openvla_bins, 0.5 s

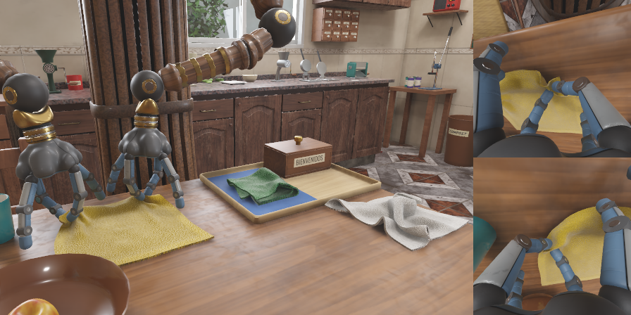R -389 134 756, 18 95 26, 95 -10 -29, 3, tips 0 -13 176, 116 0 177, -2 9 175, -115 0 177. L -248 99 869, -8 99 15, 42 -10 90, 3, tips 0 13 176, 115 0 177, 0 -10 174, -116 0 177. Base. Camera 389, 0 -95 -30

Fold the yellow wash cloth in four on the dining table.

128 134 129 128 136 133 0 128 127 128 131 128 126 128 130 129 125 128 127 127 133 130 130 166 138 0 128 128 128 132 128 127 128 126 129 125 128 126 128 128 128
